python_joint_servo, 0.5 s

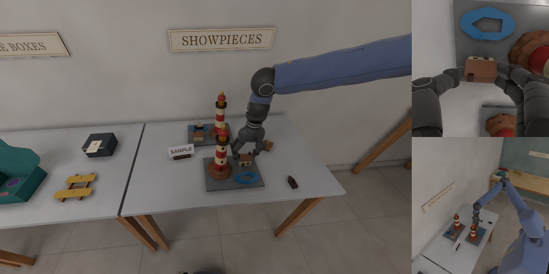R joints 110 37 -117 123 -69 6 74, 628 -162 74, -2 0 -100, -15 99 1, 54, tips 0 -38 177, 15 38 178, -15 38 178. Torso joints 631. Base. Camera 139 -1 651, 72 4 -69, 5 -100 0
arm.servo_j([1.923, 0.644, -2.047, 2.140, -1.207, 0.111, 1.298])
arm.gripper.move(0.054)
arm.move_thumb(0.000, -0.038, 0.177)
arm.move_index(0.015, 0.038, 0.178)
arm.move_middle(-0.015, 0.038, 0.178)
torso.move(0.631)
base.move(0.000, 0.000, 0.000)

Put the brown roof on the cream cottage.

arm.servo_j([1.911, 0.643, -2.050, 2.137, -1.203, 0.100, 1.297])
arm.move_thumb(0.000, -0.039, 0.177)
arm.move_index(0.015, 0.039, 0.178)
arm.move_middle(-0.015, 0.039, 0.178)
